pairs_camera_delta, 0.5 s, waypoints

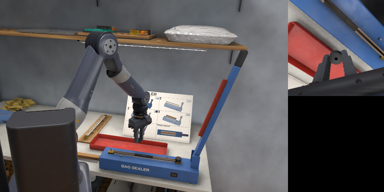R -26 218 1100, -5 95 30, -69 19 -70, 26. Base. Camera 685, 5 -95 -32

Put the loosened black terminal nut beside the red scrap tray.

position x=+92 y=+17 z=+39 rotation rx=-2.4 ry=+54.6 rz=+17.5 grip=-26 | base forward=+0 left=+0 turn_left=+0.0
